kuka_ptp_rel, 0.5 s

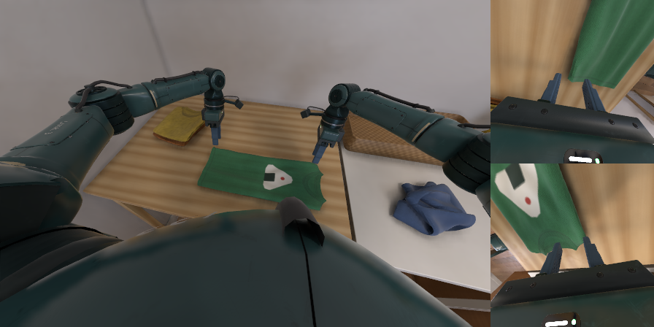R joints 79 21 -89 60 94 -92 -45, 527 -135 828, -26 4 -96, 96 -9 -27, 41. L joints 76 32 -85 63 90 -96 -50, 523 239 827, -28 -3 -96, -94 -17 28, 42. Torso joints 355. Base. Head 14 53. Camera 102 18 1275, 59 15 -79, 25 -97 0

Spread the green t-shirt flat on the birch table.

R: PTP_REL {A1 0.24, A2 3.88, A3 0.52, A4 9.59, A5 -1.73, A6 3.29, A7 10.45}
R: GRIP(42.2)
L: PTP_REL {A1 1.10, A2 1.26, A3 -0.60, A4 4.53, A5 -0.40, A6 2.26, A7 7.97}
L: GRIP(42.5)
